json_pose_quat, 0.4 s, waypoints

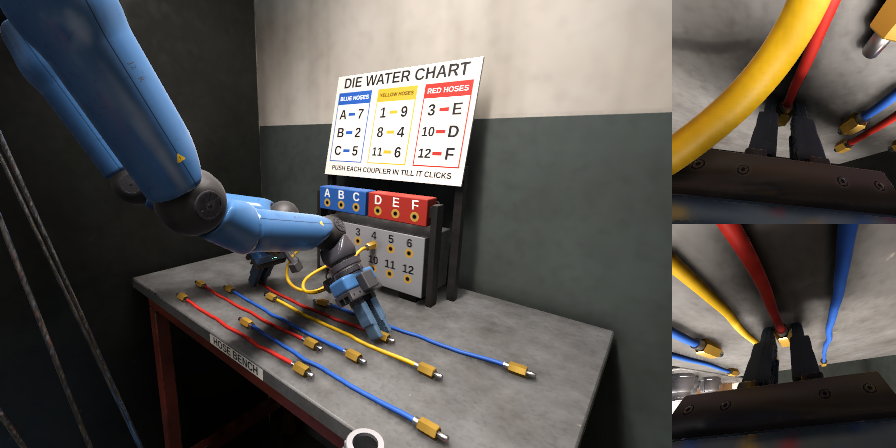R 556 -254 18, 10 -62 -78, 99 16 0, 19. L 491 143 18, -8 52 -85, -99 -15 0, 18. Base. Camera 82 -714 384, 60 76 -22, 79 -62 1
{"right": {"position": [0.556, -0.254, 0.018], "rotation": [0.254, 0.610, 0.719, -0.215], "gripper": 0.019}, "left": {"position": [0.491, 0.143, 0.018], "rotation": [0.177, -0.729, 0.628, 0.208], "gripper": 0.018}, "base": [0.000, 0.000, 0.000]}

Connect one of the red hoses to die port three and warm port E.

{"right": {"position": [0.556, -0.254, 0.034], "rotation": [0.254, 0.608, 0.720, -0.216], "gripper": 0.000}, "left": {"position": [0.491, 0.143, 0.034], "rotation": [0.177, -0.727, 0.630, 0.208], "gripper": 0.000}}
